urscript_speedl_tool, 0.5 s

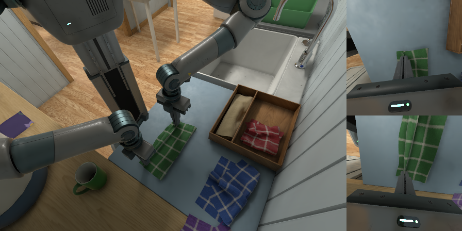R -178 641 255, 1 100 0, 83 0 -55, 2. L -55 641 432, 0 100 0, 83 0 -55, 2. Base. Camera 669, -9 81 59, 99 11 0

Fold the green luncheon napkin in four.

speedl(in_tool([0.000, 0.016, 0.018, 0.00, 0.00, 0.00]), a=5) # right
rq_move(249) # right
speedl(in_tool([0.000, 0.016, 0.017, 0.00, 0.00, 0.00]), a=5) # left
rq_move(255) # left
set_base([0.000, 0.000, 0.000])
